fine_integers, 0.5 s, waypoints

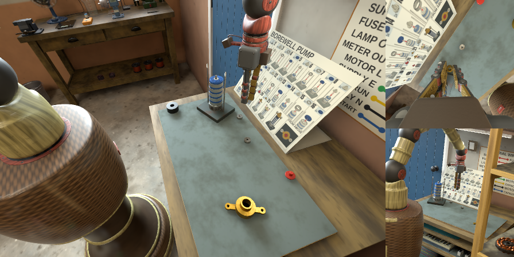R 641 -234 167, 1 0 -100, -94 -35 -1, 16. Base. Camera 218 -561 555, 36 59 -72, 81 -58 -8
64052,-23431,16738,-25810,17824,-197,1571,0,0,0

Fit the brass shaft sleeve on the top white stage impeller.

63741,-15350,25382,-27524,15102,-76,1092,-1,2,-1
